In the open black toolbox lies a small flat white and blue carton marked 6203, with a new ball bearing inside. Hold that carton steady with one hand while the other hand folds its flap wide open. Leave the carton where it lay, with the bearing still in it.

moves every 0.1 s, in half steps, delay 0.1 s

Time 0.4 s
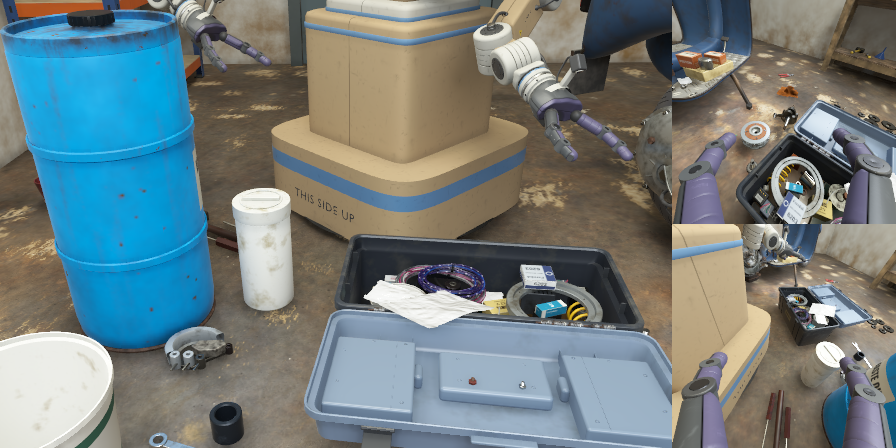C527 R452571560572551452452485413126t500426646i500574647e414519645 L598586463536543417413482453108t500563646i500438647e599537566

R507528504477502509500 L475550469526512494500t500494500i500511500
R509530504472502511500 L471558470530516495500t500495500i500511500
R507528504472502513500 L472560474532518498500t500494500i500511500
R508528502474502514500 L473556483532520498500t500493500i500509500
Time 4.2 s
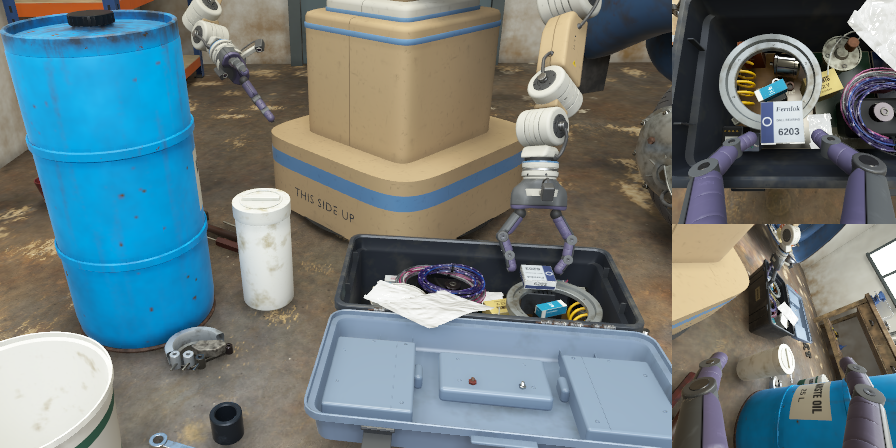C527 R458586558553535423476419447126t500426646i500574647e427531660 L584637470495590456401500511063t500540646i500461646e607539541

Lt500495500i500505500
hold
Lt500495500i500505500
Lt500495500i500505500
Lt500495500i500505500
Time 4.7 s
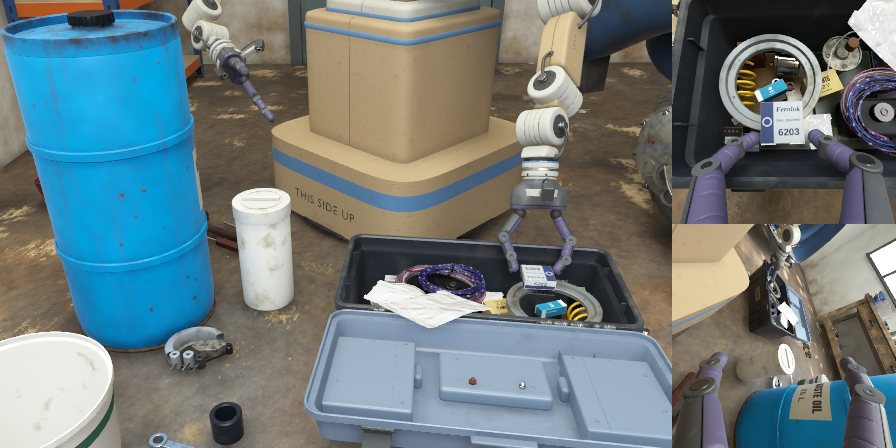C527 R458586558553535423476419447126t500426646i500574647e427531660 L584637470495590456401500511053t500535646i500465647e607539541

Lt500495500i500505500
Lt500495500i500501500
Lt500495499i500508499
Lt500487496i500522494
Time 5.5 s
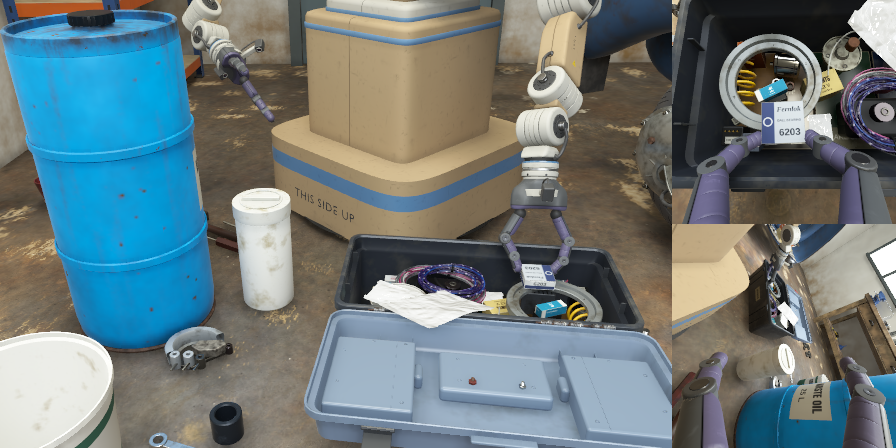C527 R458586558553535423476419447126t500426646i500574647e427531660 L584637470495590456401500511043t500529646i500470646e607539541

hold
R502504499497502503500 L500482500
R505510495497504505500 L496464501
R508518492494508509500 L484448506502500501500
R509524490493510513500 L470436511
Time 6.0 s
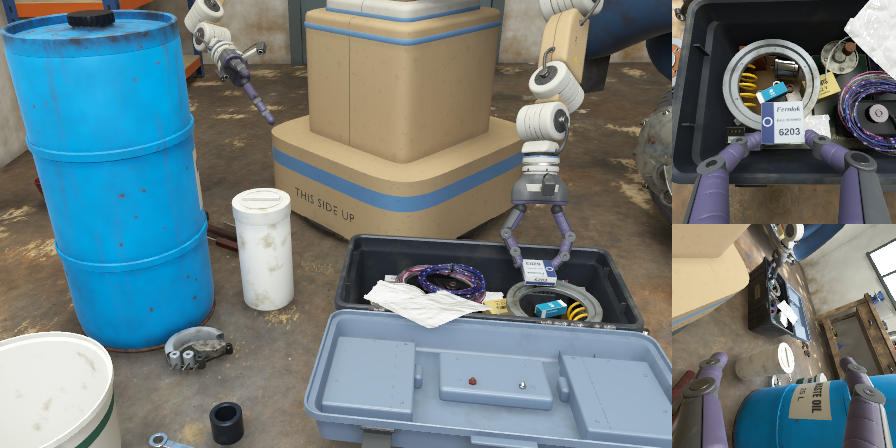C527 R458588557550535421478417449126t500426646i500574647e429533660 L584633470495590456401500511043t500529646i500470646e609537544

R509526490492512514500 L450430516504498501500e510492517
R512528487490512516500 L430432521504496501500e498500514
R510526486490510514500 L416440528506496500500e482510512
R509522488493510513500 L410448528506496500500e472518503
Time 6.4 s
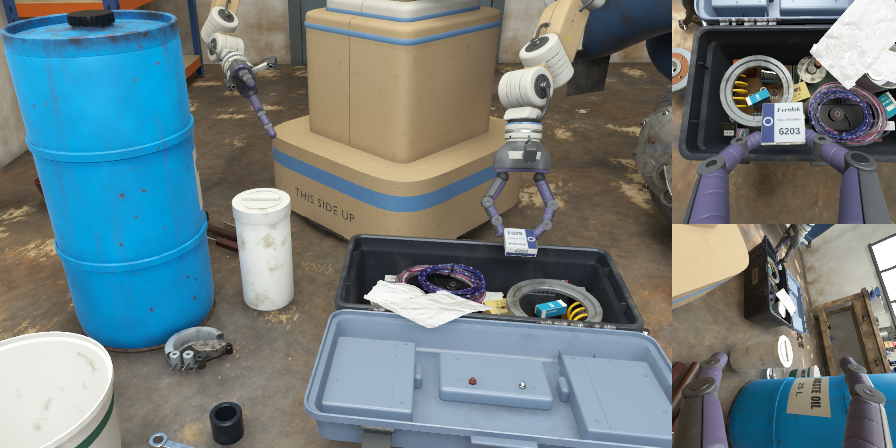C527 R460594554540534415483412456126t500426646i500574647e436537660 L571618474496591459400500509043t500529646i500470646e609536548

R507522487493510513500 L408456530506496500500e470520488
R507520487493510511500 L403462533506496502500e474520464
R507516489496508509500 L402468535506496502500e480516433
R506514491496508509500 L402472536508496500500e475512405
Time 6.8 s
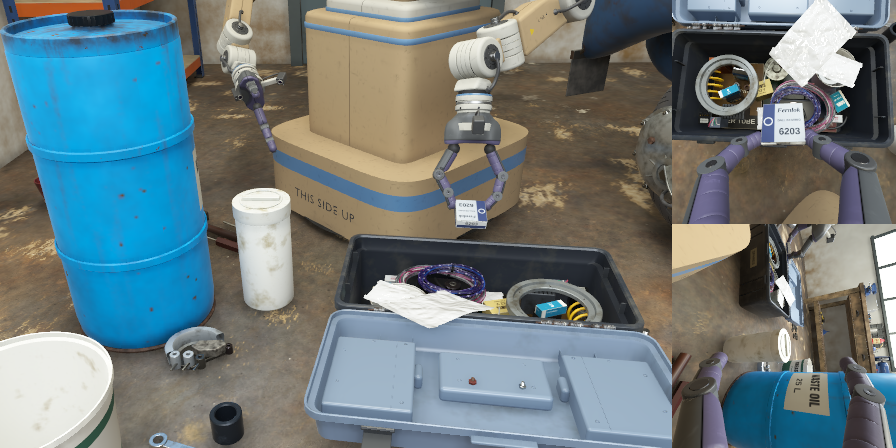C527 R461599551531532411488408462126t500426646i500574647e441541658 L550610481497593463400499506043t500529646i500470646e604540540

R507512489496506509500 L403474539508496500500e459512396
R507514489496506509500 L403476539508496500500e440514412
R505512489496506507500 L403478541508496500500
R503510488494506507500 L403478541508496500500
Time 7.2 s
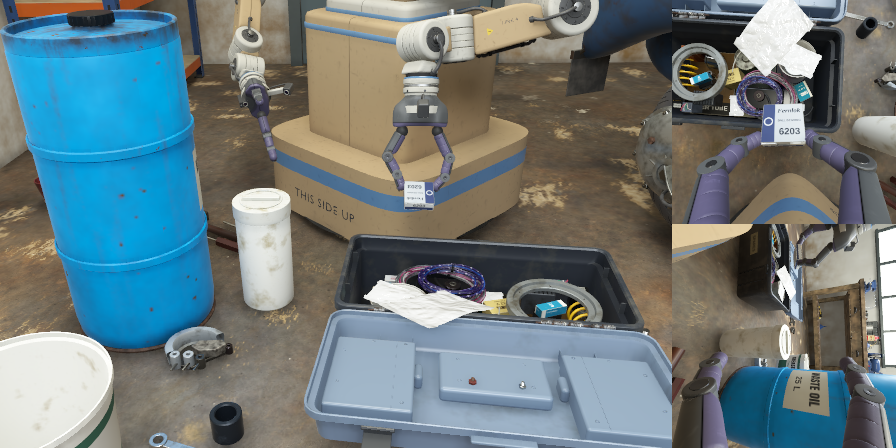C527 R463603548525531408492406466126t500426646i500574647e446543656 L529605489499595469400499503043t500529646i500470646e593542519

R503510488496506507500 L400480544510496501500
R505508489496506507500 L399480546510494501500
R505508489496506507500 L403482547510494503500
R505508489496506507500 L403482547510496503500
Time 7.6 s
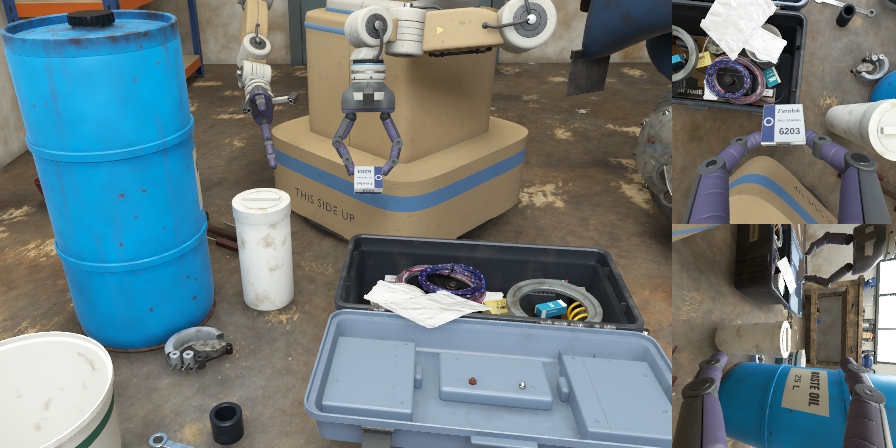C527 R463605546520529407495405469126t500426646i500574647e449545654 L510602497500597474400500499043t500529646i500470646e577545516

R503508488496504507500 L405482548508496500500
R504508486497504505500 L406482550508494500500
R504506486497506505500 L410484551510494501500e400488526
R504506486497506505500 L410484553510496501500e401482532
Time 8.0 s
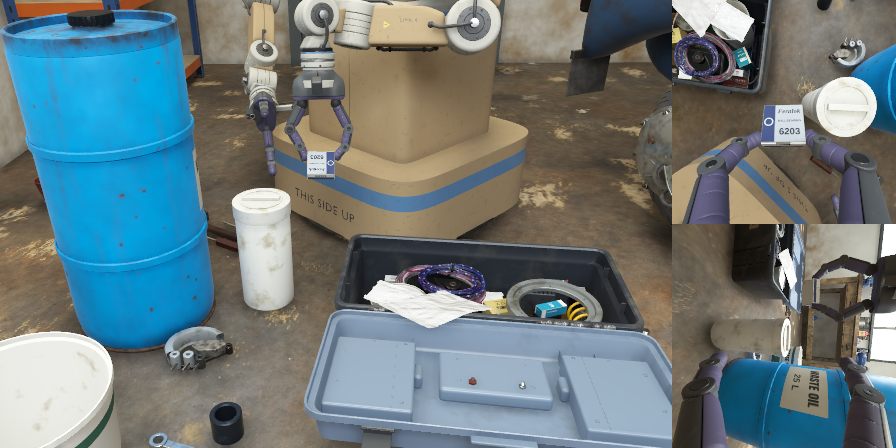C527 R464607543515527405499404473126t500426646i500574647e454547649 L487598509501598481400500494043t500529646i500470646e550545521

R501504488497504505500 L421484548508496502500e417478534
R503502488497502505500 L438486542508496502500e431478534
R503502490499502504500 L454488534506496502500e447480530
R502502494499502502500 L464490526
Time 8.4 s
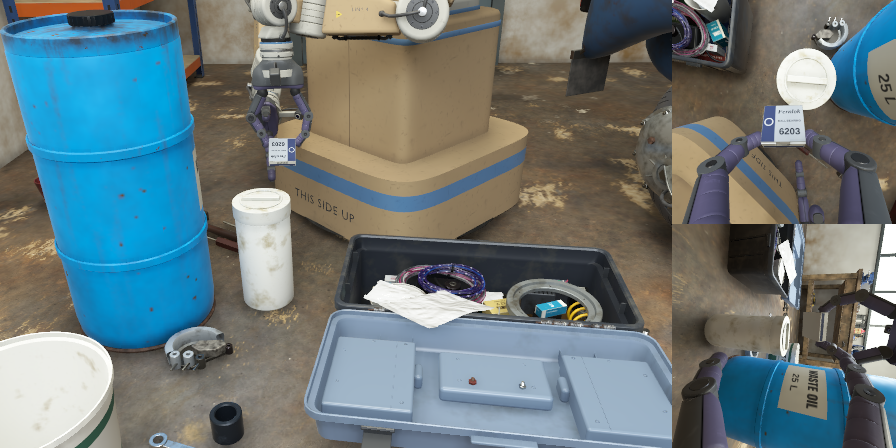C527 R464609540511525404502403475126t500426646i500574647e457548646 L470596519501599488400500491043t500529646i500470646e534541528

R501498496499502502500 L477492517502498501500
R501498498 L489494512
L495494505501500502500
hold
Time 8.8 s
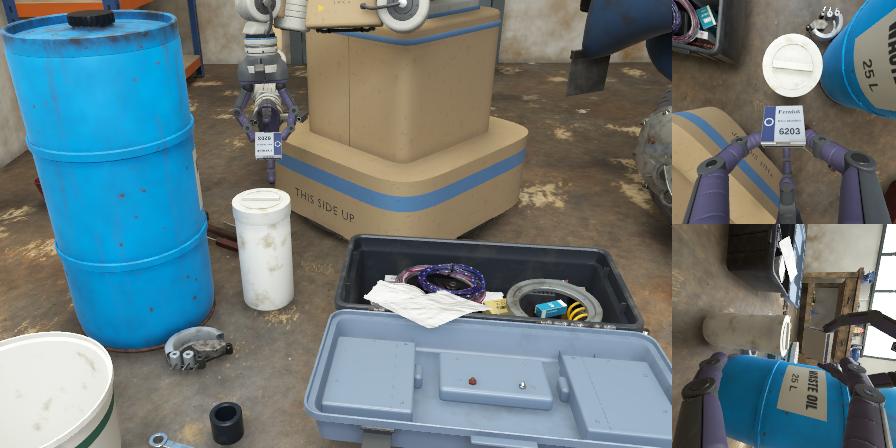C527 R464609539510525404503403475126t500426646i500574647e457548645 L466595522502599489401500490043t500529646i500470646e530539530

hold
hold
hold
hold
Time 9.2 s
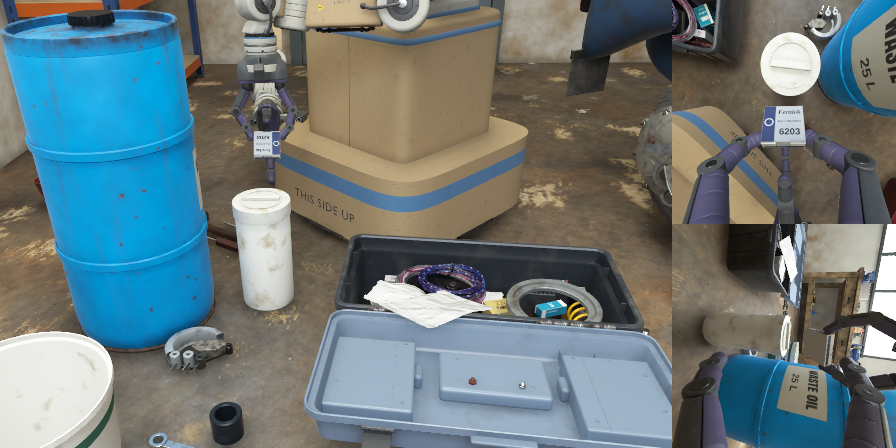C527 R464609539510525404503403475126t500426646i500574647e457548645 L466595522501599489401500490043t500529646i500470646e530539530

L502498501
hold
hold
L502496501
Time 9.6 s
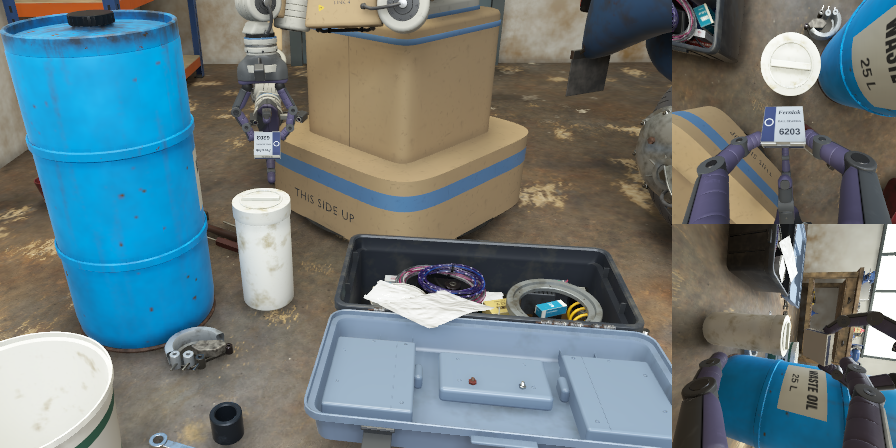C527 R464609539510525404503403475126t500426646i500574647e457548645 L466595522501599489401500490043t500529646i500470646e530539530

hold
hold
hold
hold
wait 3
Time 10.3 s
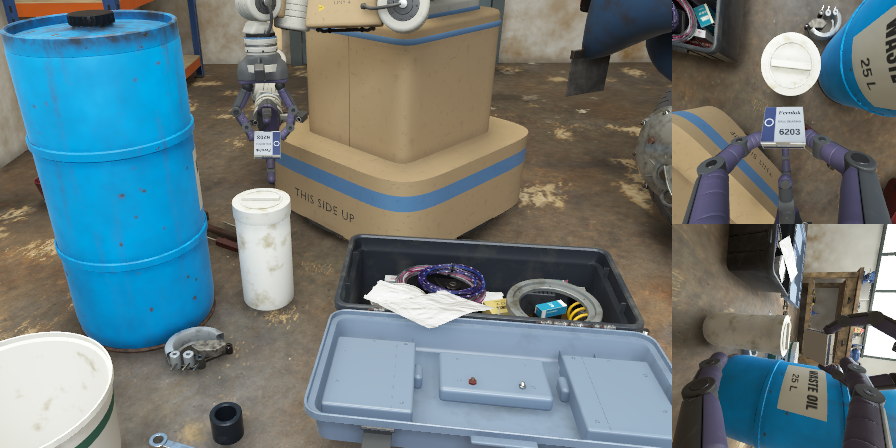C527 R464609539510525404503403475126t500426646i500574647e457548645 L466595522501599489400500490043t500529646i500470646e530539530

hold
hold
hold
hold
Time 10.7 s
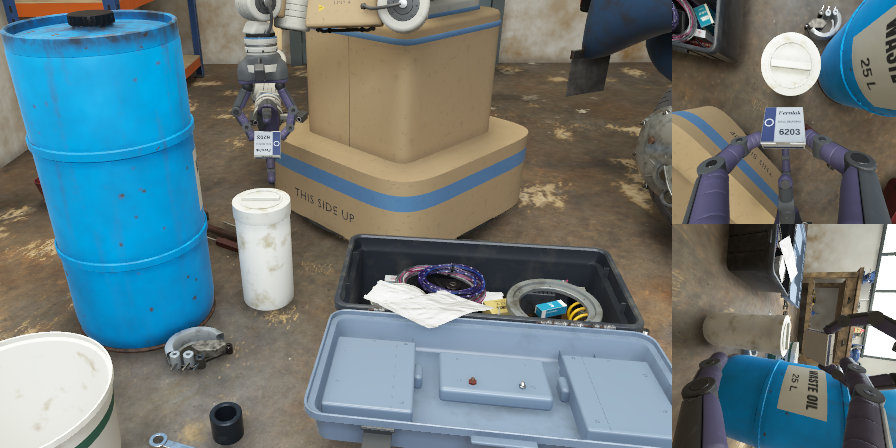C527 R464609539510525404503403475126t500426646i500574647e457548645 L466595522501599489400500490043t500529646i500470646e530539530

hold
hold
hold
hold
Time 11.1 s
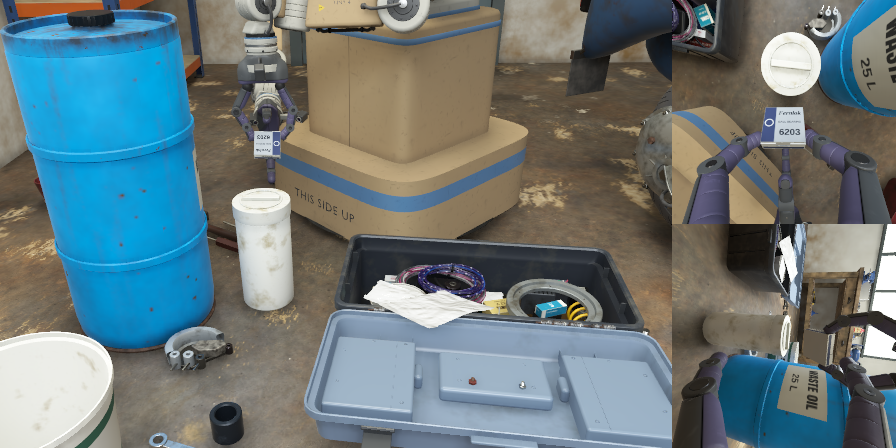C527 R464609539510525404503403475126t500426646i500574647e457548645 L466595522501599489400500490043t500529646i500470646e530539530

hold
hold
hold
hold
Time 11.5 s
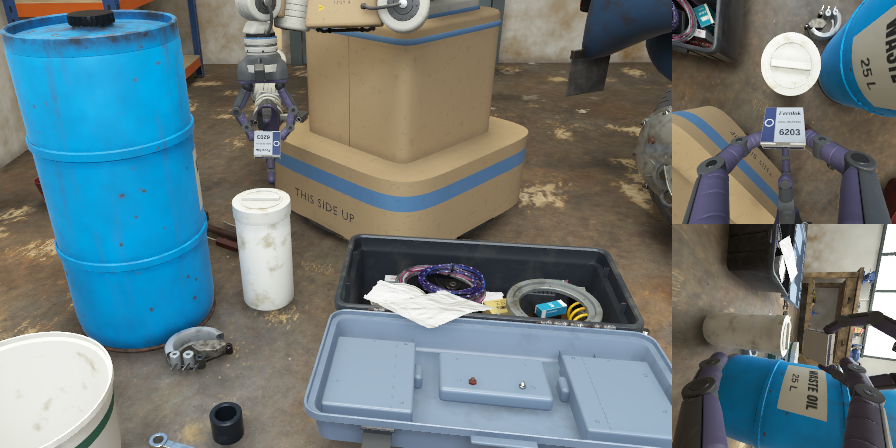C527 R464609539510525404503403475126t500426646i500574647e457548645 L466595522501599489400500490043t500529646i500470646e530539530

hold
hold
hold
hold
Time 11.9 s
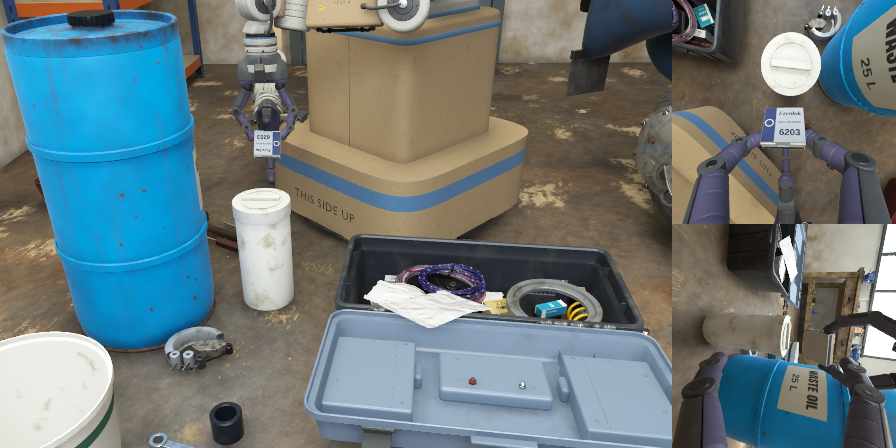C527 R464609539510525404503403475126t500426646i500574647e457548645 L466595522501599489400500490043t500529646i500470646e530539530

hold
hold
hold
hold
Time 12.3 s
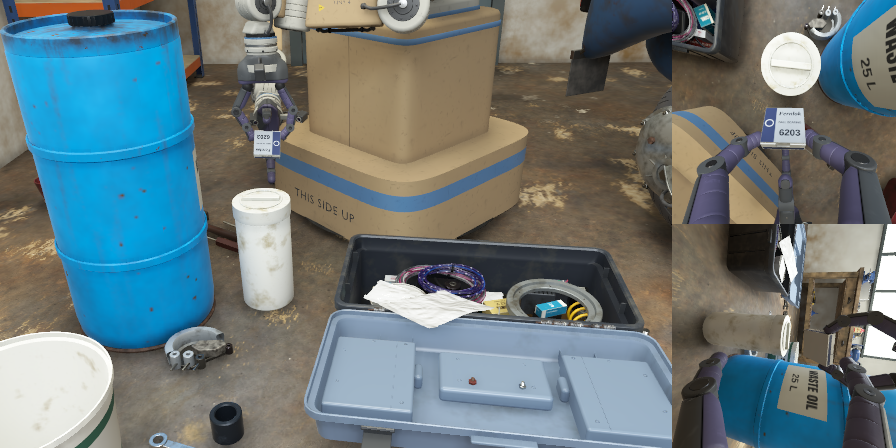C527 R464609539510525404503403475126t500426646i500574647e457548645 L466595522501599489400500490043t500529646i500470646e530539530

R499510502502500501500 Lt500474491i500538484
R499522504504500501500 Lt500473490i500540483
R502530494506500502500
R503538482510500503500
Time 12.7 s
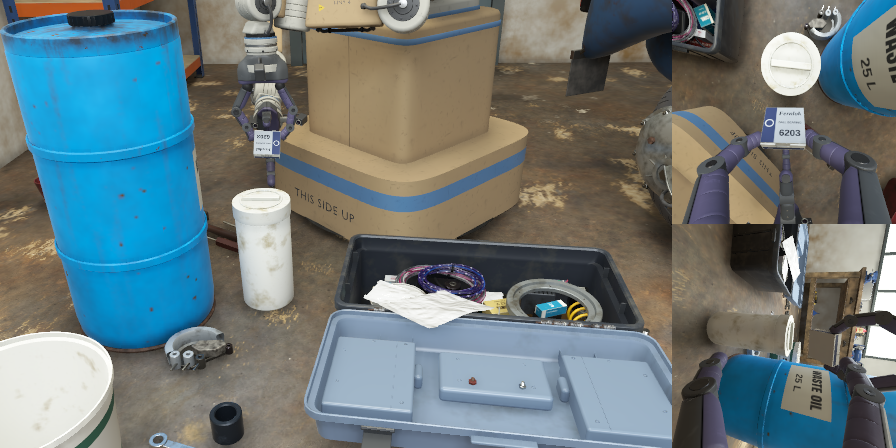C527 R464612540510526404503404474126t500426646i500574647e458548644 L466595522501599489400500490043t500529646i500470646e530539530

R503536472512500501500
R503530464510502501500
R504520462
R505510464504500501500
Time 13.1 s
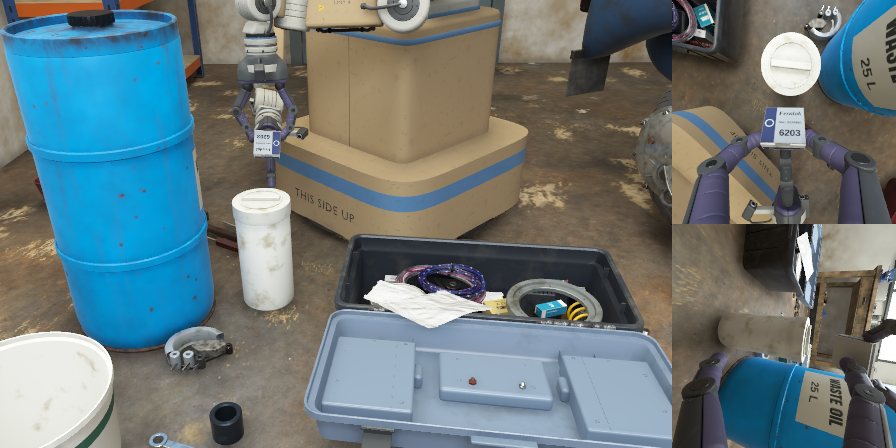C527 R465621533509533406503406467126t500426646i500574647e462548628 L466595522501599489400500490042t500529646i500470646e530539530

R505502472
R503496480
R502492486
R502490486
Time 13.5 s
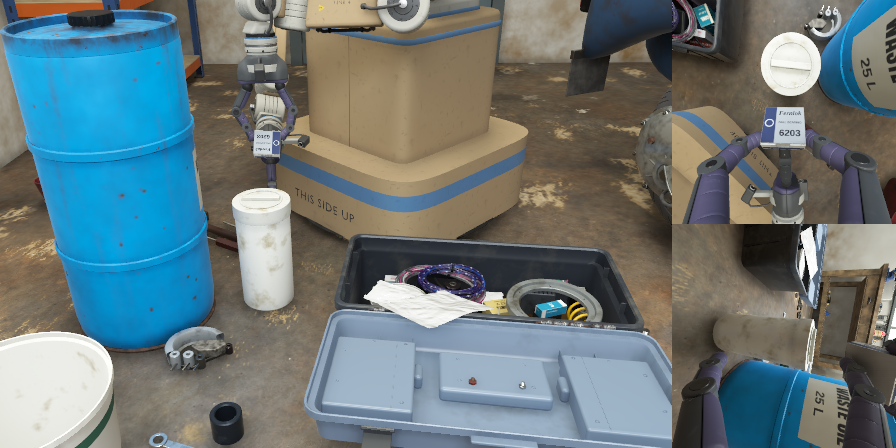C527 R465622528509534406504406466126t500426646i500574647e464546622 L466595522501599489400500490042t500529646i500470646e530539530

R501488490
R500486492i500502499
R502486494i500504499
Ri500505498
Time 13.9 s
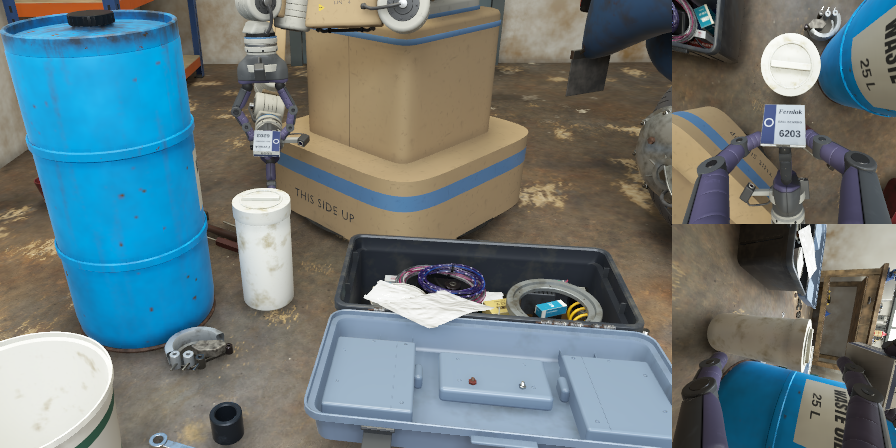C527 R465620526509534407504406466126t500426646i500570648e463546622 L466595522501599489400500490042t500529646i500470646e530539530

R501498504i500506498
R499504512i500507497
R497500528496500499500i500508497
R495494542494500500500i500509496 L502498501
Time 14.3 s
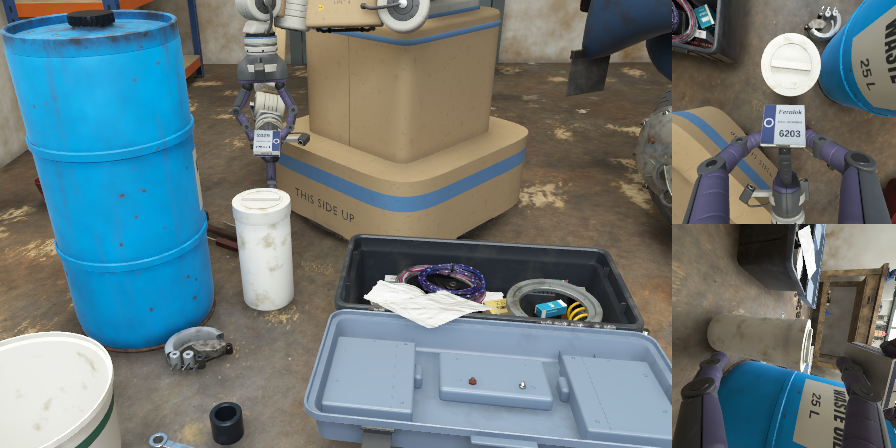C527 R465621527509534406504406466126t500426646i500571648e463547624 L466595522501599489400500490042t500529646i500470646e530539530

R497484551494500500500
R497474551492500500500i500501500
R497468543492500500500i500497501
R497462528492500498500i500496502
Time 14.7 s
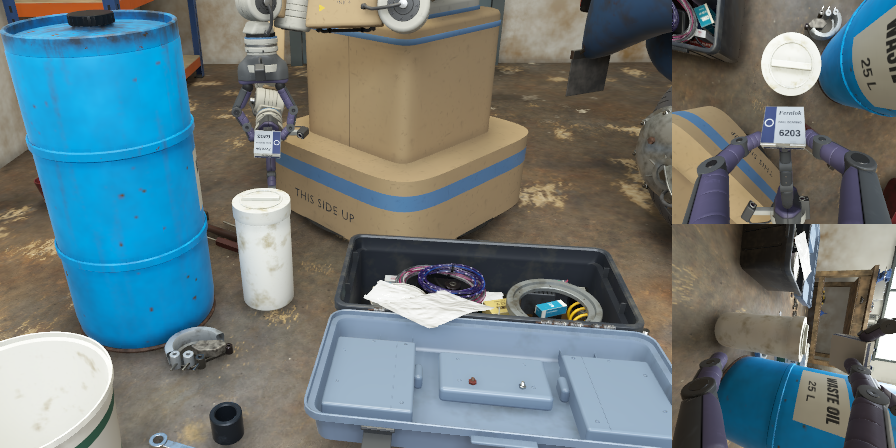C527 R464617537509529405503404471126t500425646i500578645e460549640 L466595522501599489401500490042t500529646i500470646e531539530

R499460510494500498500
R502464499494500498500
R501478496
hold
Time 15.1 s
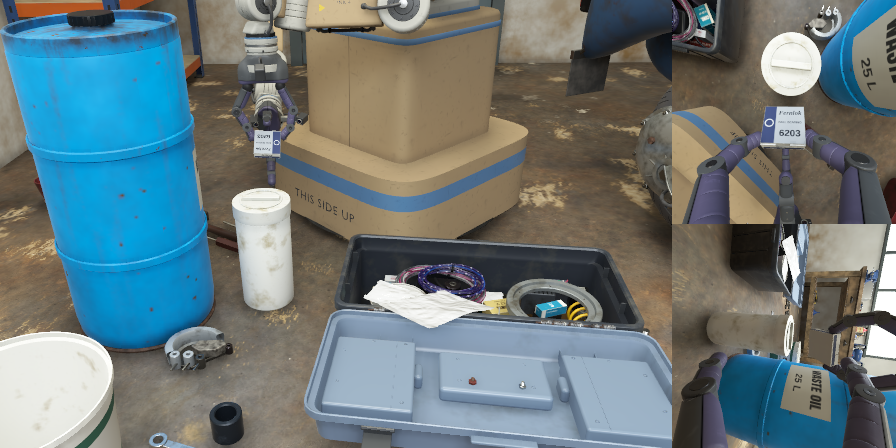C527 R464610539510525404502403475126t500425646i500574647e458548645 L466595522501599489400500490042t500529646i500470646e531539530

hold
hold
R499508502501500502500
R499520502503500503500
R502530494508500502500
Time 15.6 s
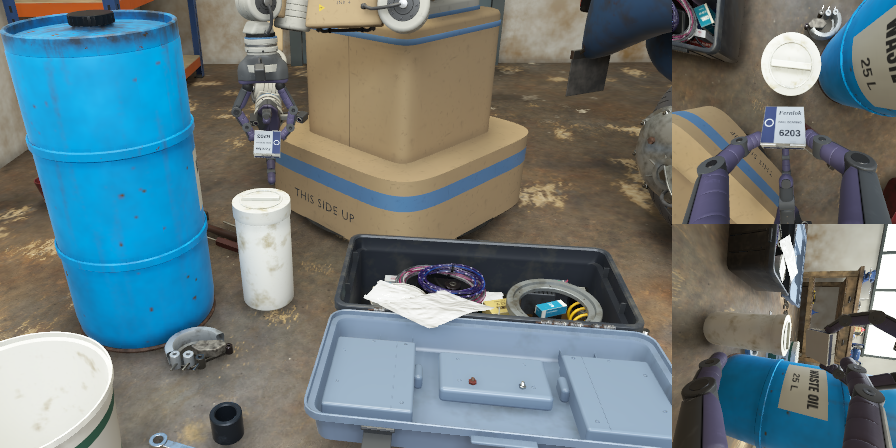C527 R464611540509526404503403474126t500425646i500574647e459548644 L466595523501599489400500490042t500529646i500470646e531539530

R503538482510500501500
R504534470510500501500
R504528462510500501500
R504520460
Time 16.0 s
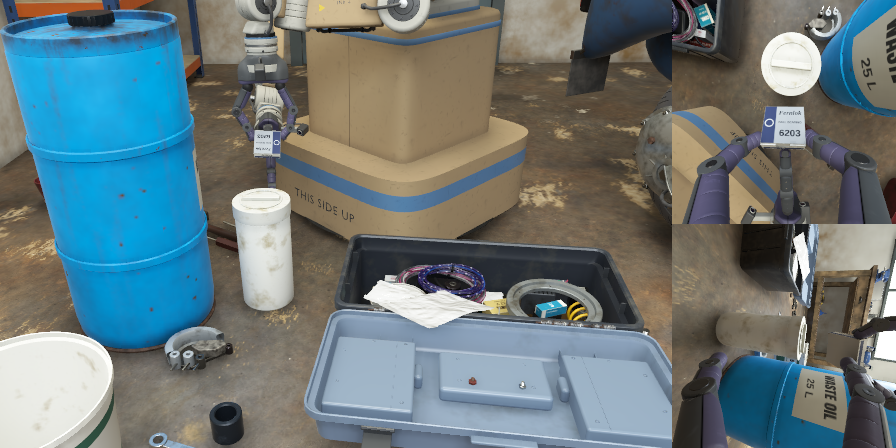C527 R464618536509531405504405469126t500425646i500574647e460548636 L466595522501599489400500490042t500529646i500470646e531539530

R503510464
R503500472502500501500
R502494478
R502488484
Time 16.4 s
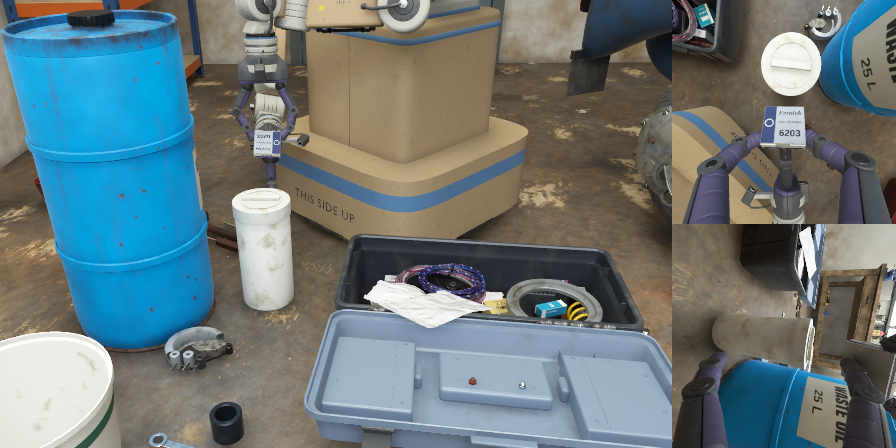C527 R465622528509534406504406467126t500425646i500574647e464546622 L466595522501599489400500490042t500529646i500470646e531539530

R504482486
R502482492
R501484496i500504498
R501488496i500506497
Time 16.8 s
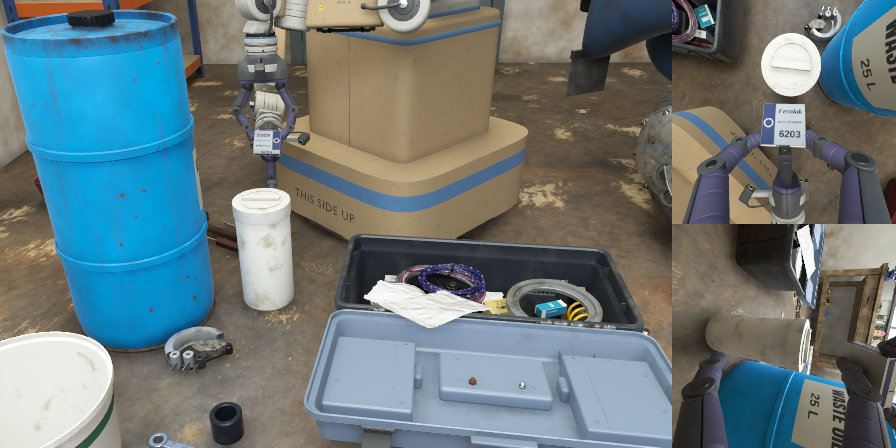C527 R466619525509534406504406466126t500425646i500569649e462547624 L466595522501599489400500490042t500529646i500470646e531539530

Ri500508497
Ri500510496
Ri500511496
Ri500512495
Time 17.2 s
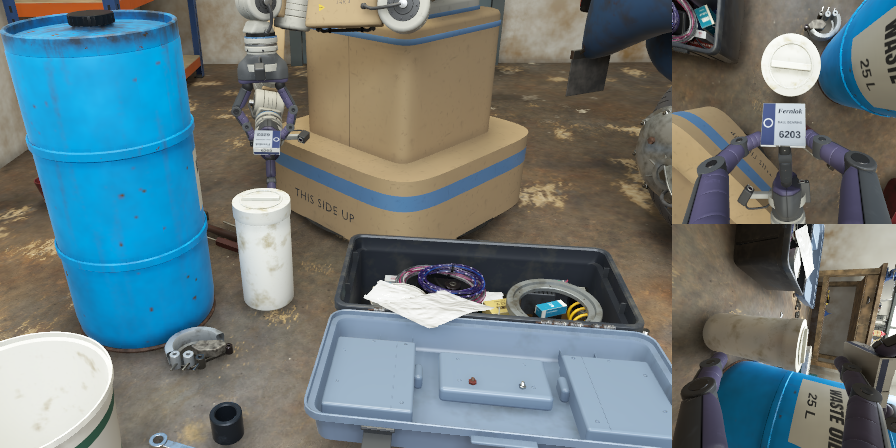C527 R466619525509534406504406466126t500426646i500568648e462547624 L466595522501599489400500490042t500529645i500470646e531539530

Ri500513495
Ri500514495
R501492498i500514494
R501488498i500514494
